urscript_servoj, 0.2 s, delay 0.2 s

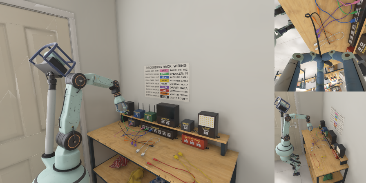R joints -8 -2 100 -23 70 62, 416 -32 275, 10 -33 -94, 67 -67 31, 0, tips 0 -2 132, 10 7 131, -8 5 131. Torso joints 233. Base. Camera -331 -900 628, 72 68 -15, 68 -73 -5
servoj([-0.1390, -0.0310, 1.7489, -0.3988, 1.2296, 1.0812])
rq_move(255)
set_thumb([0.000, -0.002, 0.132])
set_index([0.010, 0.007, 0.131])
set_middle([-0.008, 0.005, 0.131])
set_torso([0.233])
set_base([0.000, 0.000, 0.0000])

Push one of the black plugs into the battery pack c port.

servoj([-0.1168, -0.0969, 1.6885, -0.4983, 1.1677, 0.8131])
rq_move(254)
set_thumb([0.000, 0.010, 0.122])
set_index([-0.006, -0.003, 0.119])
set_middle([0.006, -0.003, 0.119])
